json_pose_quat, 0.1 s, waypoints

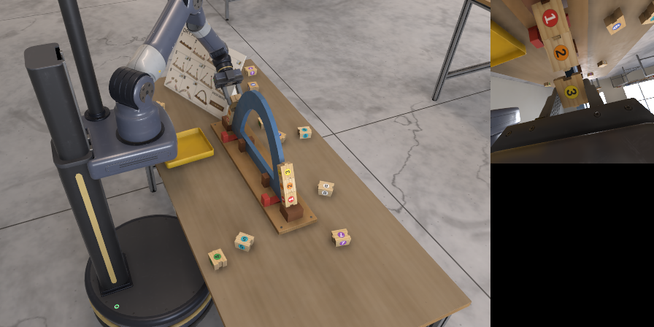R 465 139 188, 1 -81 -59, 100 1 0, 43. Base. Camera -76 -1231 1170, 29 68 -67, 92 -39 1
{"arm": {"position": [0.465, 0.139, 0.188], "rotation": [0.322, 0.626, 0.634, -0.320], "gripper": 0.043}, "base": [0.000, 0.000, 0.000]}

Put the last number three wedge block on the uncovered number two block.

{"arm": {"position": [0.467, 0.137, 0.181], "rotation": [0.321, 0.623, 0.639, -0.316], "gripper": 0.034}}
